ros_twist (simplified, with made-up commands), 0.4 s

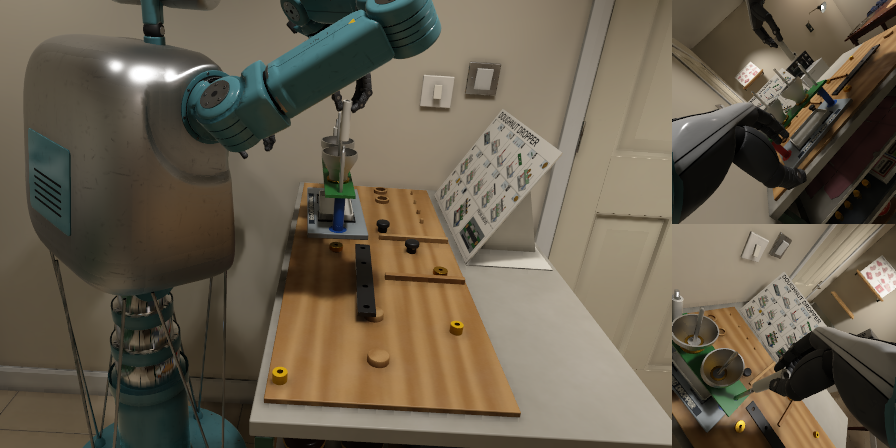R 391 -194 312, -1 0 -100, 86 -50 -1, 11, tips 15 34 124, 21 59 125, 4 60 126. L 388 103 142, 20 -37 -91, -44 79 -42, 54, tips 15 -12 125, 21 -81 126, 4 -82 125. Base. Camera -442 -932 532, 68 61 -41, 69 -72 7

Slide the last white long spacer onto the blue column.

right_twist: {linear: {x: 0.000, y: 0.002, z: -0.026}, angular: {x: -0.06, y: 0.03, z: 0.00}}
right_gripper: {position: 0.000}
right_thumb: {thumb_x: 0.000, thumb_y: 0.000, thumb_z: 0.000}
right_index: {index_x: 0.000, index_y: 0.000, index_z: 0.000}
right_middle: {middle_x: 0.000, middle_y: 0.000, middle_z: 0.000}
left_twist: {linear: {x: 0.000, y: 0.000, z: 0.000}, angular: {x: 0.00, y: 0.00, z: 0.00}}
left_gripper: {position: 0.054}
left_thumb: {thumb_x: 0.000, thumb_y: 0.000, thumb_z: 0.000}
left_index: {index_x: 0.000, index_y: 0.000, index_z: 0.000}
left_middle: {middle_x: 0.000, middle_y: 0.000, middle_z: 0.000}
cmd_vel: {linear: {x: 0.000, y: 0.000}, angular: {z: 0.000}}
